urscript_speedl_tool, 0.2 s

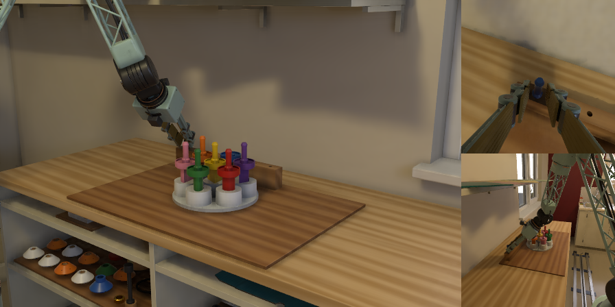R -151 439 1733, 29 70 65, 91 0 -40, 32. Base. Camera 1423, 0 27 96, 100 0 0

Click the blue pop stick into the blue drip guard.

speedl(in_tool([0.003, -0.003, 0.003, 0.00, 0.00, 0.00]), a=5)
rq_move(255)
set_base([0.000, 0.000, 0.00])
